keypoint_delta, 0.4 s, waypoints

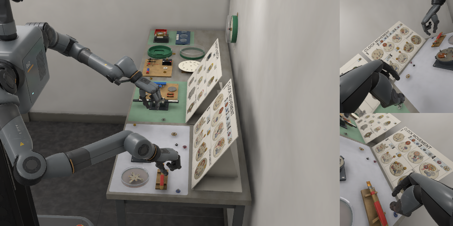R 5 1022 1163, 14 99 5, 84 -15 52, 4, tips 17 31 123, 25 61 125, 6 43 75, -13 41 67. L -72 979 1555, 22 97 -11, -86 24 44, 22, tips 16 -20 124, 26 -72 125, 6 -44 75, -13 -41 66. Base. Camera 1092, 0 55 84, 100 -1 0

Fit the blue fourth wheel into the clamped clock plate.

R537524464470500495466507485t500501500i500499500m500500500r500500500 L500500499496501503503499499t500501500i500501500m500500499r500500499 B500500500
